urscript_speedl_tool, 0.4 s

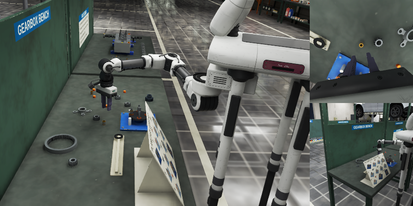R -205 685 1445, 1 100 -1, -75 1 66, 31. Base. Camera 786, 3 41 91, 100 -7 0

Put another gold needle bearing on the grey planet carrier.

speedl(in_tool([0.015, 0.012, 0.074, 0.00, 0.00, 0.00]), a=5)
rq_move(182)
set_base([0.000, 0.000, 0.000])
